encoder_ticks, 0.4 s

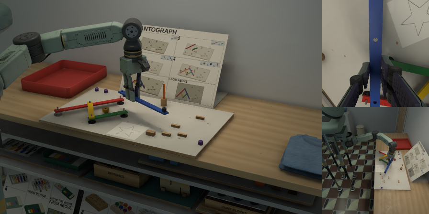R joints -16 97 81 84 84 99 50, 742 -251 95, 0 0 -100, -88 47 0, 19. Torso joints 574. Base. Camera -768 -976 753, 85 35 -39, 38 -92 0
1863,3148,2974,3001,3007,3174,2614,19,574,0,0,2048

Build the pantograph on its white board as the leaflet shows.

1794,3129,2966,3025,3025,3177,2943,10,574,0,0,2048
